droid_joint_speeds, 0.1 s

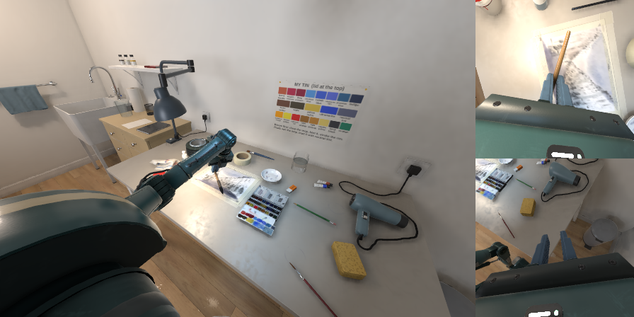R joints 1 39 38 127 78 -102 152, 384 -365 243, 57 42 -70, 65 -76 8, 23. L joints 46 41 -28 73 24 -104 66, 537 485 109, 4 42 -91, 90 -40 -14, 8. Torso joints 368. Base. Head 35 33. Camera 102 51 566, 69 48 -55, 57 -82 0

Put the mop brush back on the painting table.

[0.00, 0.00, -0.01, -0.01, 0.00, 0.00, 0.00, 0.79, -0.24, 0.03, 0.34, 0.20, 0.11, -0.22, 0.56, 1.00, 0.000, 0.000, 0.000, 0.00, 0.00, 0.00]
